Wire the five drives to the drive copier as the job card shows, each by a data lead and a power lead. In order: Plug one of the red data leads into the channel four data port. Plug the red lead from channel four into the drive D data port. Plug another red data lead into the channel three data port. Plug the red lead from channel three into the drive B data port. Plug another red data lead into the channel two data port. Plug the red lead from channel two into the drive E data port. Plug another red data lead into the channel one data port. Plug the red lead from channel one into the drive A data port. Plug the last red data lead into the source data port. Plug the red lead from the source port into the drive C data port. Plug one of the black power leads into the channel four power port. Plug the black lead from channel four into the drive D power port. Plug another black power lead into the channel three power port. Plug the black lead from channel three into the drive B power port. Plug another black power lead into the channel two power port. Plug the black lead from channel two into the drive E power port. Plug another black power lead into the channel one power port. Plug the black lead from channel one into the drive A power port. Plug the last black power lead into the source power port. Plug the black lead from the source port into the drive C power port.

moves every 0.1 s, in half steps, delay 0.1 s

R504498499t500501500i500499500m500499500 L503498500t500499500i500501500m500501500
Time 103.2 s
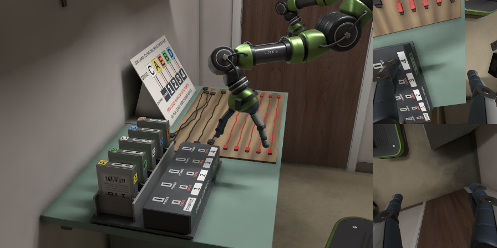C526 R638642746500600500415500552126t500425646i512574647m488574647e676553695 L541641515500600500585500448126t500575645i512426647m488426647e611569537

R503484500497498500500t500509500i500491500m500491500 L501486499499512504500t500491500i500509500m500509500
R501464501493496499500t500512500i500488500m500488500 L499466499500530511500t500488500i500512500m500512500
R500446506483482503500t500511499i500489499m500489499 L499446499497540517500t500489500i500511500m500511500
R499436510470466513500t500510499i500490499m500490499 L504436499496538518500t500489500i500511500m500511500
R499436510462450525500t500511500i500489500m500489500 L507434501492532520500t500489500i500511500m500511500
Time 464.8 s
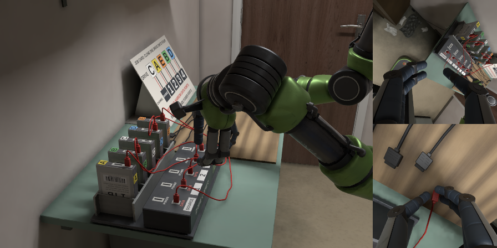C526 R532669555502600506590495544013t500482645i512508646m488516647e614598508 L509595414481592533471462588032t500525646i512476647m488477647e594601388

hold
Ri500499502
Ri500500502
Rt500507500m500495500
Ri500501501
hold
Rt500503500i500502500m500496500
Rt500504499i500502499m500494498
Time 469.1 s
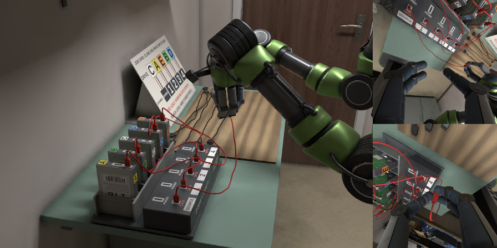C526 R531629538477591466592532523004t500488645i512508646m488512646e623600503 L524600477505594534480467592032t500525646i512476647m488477647e585599400

R506454450461510518500 L544504630502502516500
R505456452461508518500 L544502627504502518500
R505458455462508516500 L543502620505502521500
R505462460466506515500 L537500603505502521500
R507468467472504512500 L531500583504502518500
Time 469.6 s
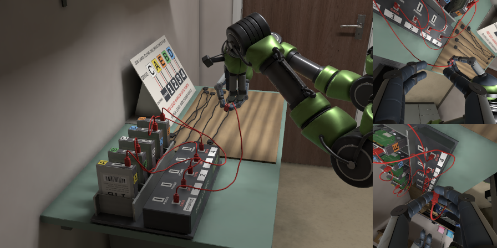C526 R531619527463573443588548505004t500488645i512508646m488512646e628601498 L533600506495594535487465593032t500525646i512476647m488477647e585597412

R505478477482502507500 L522498552
hold
hold
L501500499501500501500
hold
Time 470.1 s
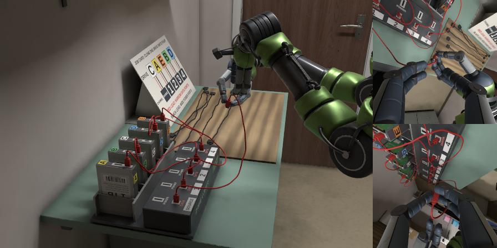C526 R532616524459566437585552498004t500488645i512508646m488512646e630601497 L536600515489593536489463592032t500525646i512476647m488477647e585596414

hold
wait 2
R501498496 L501498496
L500498494
hold
hold
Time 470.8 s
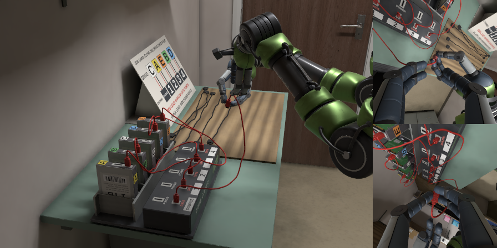C526 R532616523459566437585552498004t500488645i512508646m488512646e630601497 L536601515489592536490462592032t500525646i512476647m488477647e586596414

hold
hold
L499520504
L496542510
L493560516
L492562517
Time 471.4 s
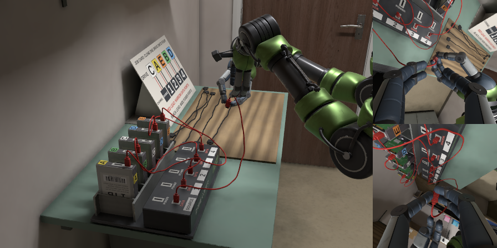C526 R532616523459566437585552498004t500488645i512508646m488512646e630601497 L535603515489593536490463592032t500525646i512476647m488477647e586596414

L493554516
L496542510
L497528506
L500518503
hold
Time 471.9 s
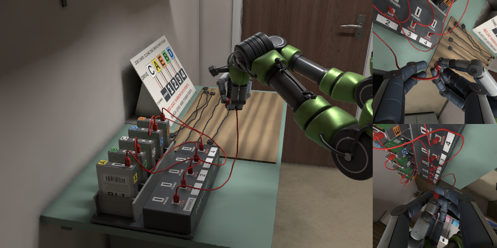C526 R532616523459566437586552498004t500488645i512508646m488512646e630601497 L534614519489593536490463592032t500525646i512476647m488477647e586596413

hold
hold
hold
hold
hold
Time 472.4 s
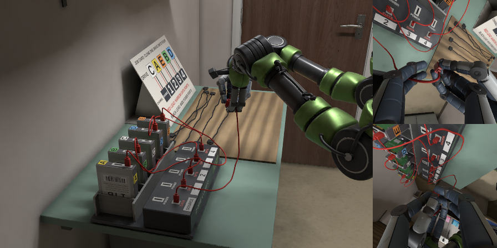C526 R532616523459566437585552498004t500488645i512508646m488512646e630601497 L534615519489592536490462592032t500525646i512476647m488477647e586596413

hold
Rt500502501m500499500 Lt500495500i500505500m500505500
Rt500503501i500501501
Lt500495500i500505500m500505500
Rt500504500m500498500 Lt500495500i500505500m500505500
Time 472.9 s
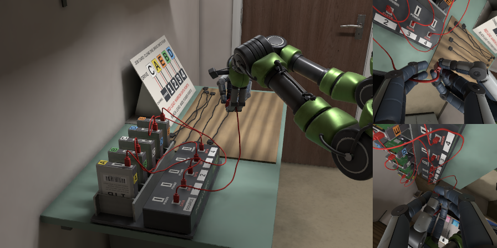C526 R532616523459566437585552498005t500488646i512508647m488514647e630601497 L534615519489592536490462592025t500522646i512479647m488480647e586596413

Rt500504500 Lt500495500i500505500m500505500
Rt500505498i500499499 Lt500495500i500505500m500505500
Lt500494500i500505500m500501500
L500498497t500494500i500505500
Rt500498499 Lt500494500i500505500m500500499
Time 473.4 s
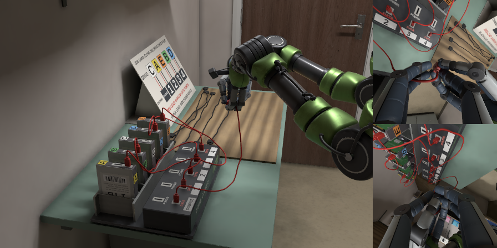C526 R532616523459566437585552498004t500490646i512508647m488515648e630601497 L534615519489592536490462592013t500515646i512486647m488484647e586596413

Rt500497499m500497499 Lt500500499i500505500
Rt500497499i500501501 Li500506500
Rt500499499m500499500 Li500506500
Rt500502499 Lt500499500i500501500
Rt500504499 Lt500495499i500503498m500503499
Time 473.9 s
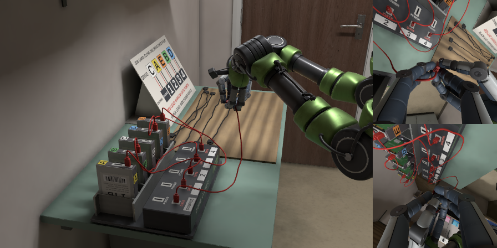C526 R532616523459566437586552498007t500486645i512508647m488514648e630601497 L533615519489592536490462592009t500514645i512493647m488483647e586596413

Lt500491497i500505497m500506498
hold
Rt500502501i500499499
Rt500503501
hold
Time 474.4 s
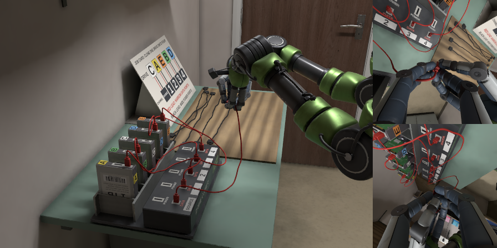C526 R532616523459566437585552498006t500488645i512508647m488514648e630601497 L534615519489592536490462592005t500511645i512493647m488484646e586596413

Rt500504500
Rt500504499
Rt500504498
Rt500502498
Rt500499499
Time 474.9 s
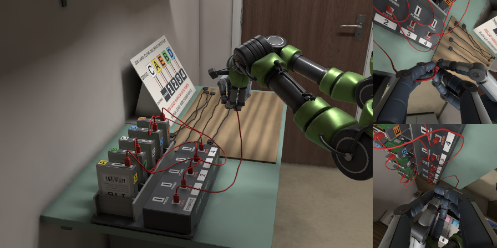C526 R532616523459566437585552498004t500490646i512507646m488515648e630601497 L534615519489593536490463592005t500511645i512493647m488484646e586596413

Rm500499500
R503498500t500501500m500501500
R506498506t500500501i500502500m500502500
R507500515t500499500i500503500m500504500
R510502524t500497500i500505500m500505500
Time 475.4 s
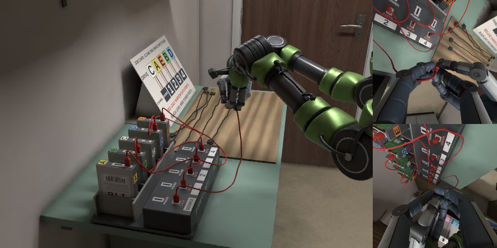C526 R532616524459566437585552498006t500488646i512508646m488515648e630601497 L534615519489592537490462592005t500511645i512493647m488485646e586596413

R512502528t500493499i500507500m500507499
R513502530t500486500i500515501m500512499
R513502530t500480500i500521501m500518499
R513502530500500500500t500476499i500526500m500522499
R512502531t500482499m500515499
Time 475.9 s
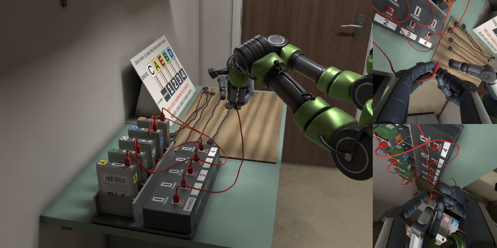C526 R534617530459566437585552498042t500470646i512527647m488532647e628601500 L533615519489592536490462592002t500509644i512492647m488489645e586596413

R510500524m500507499
R507500515i500505500
Rt500499500
hold
hold
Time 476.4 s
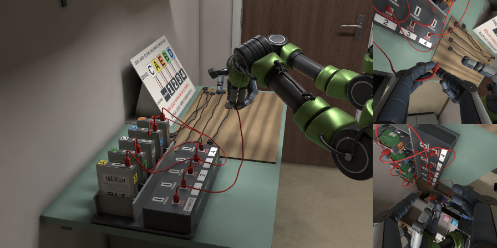C526 R536617534459565437585552498069t500456645i512542647m488542646e626601502 L533615519489592536490462592002t500509644i512492647m488489645e586596413

R503488491510496501500t500504500i500497500m500496500 L467490491486496503500
R503480486518490501500t500512500i500488500m500488500 L433484483472492506500t500489495i500512495m500506498
R503470480528484502500t500512500m500488500 L399474477459490508500t500480489i500519490m500513494
R503466477531482502500t500512500i500488500m500488500 L386470473455486509500t500475485i500524487m500517492
R504462476534482502500t500504499i500497499m500497499 L379466469453484508500t500474482i500528484m500515492
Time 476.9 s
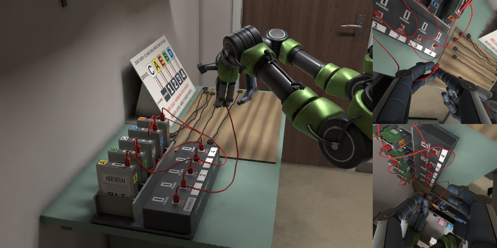C526 R536614533462572442585552508048t500467645i512532647m488532646e626601502 L523613517485596522487476596000t500506643i512491647m488497642e581594419

R504462473534480502500t500517495i500486496m500487497 L379462466453482508500t500472480i500532482m500514493
R507460473534480505500t500504500i500495500m500496500 L379460463453482508500t500469477i500534479m500515491
R507460473534480505500i500497501m500497501 L381460462453482508500
R507458473534482505500t500509498i500492499m500493499 L381462459456482508500
R507458473534482505500t500498501i500500501m500500501 L382466458458480506500i500535479
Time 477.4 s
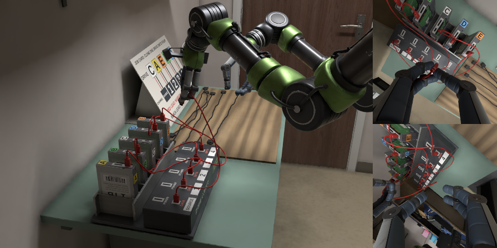C526 R537607528467583456581549532030t500476645i512524646m488524646e626601501 L497606510480597487475507597000t500504642i512491647m488501640e566581434

R508458472534482505500 L389476459466480500500
R508458472534484505500t500494502i500504501 L399488463474478492500
R508462474531486505500i500502500 L422502471491472477500
R508466477526488505500 L445516480505468469500
R505474483520490505500 L470550488511474474500
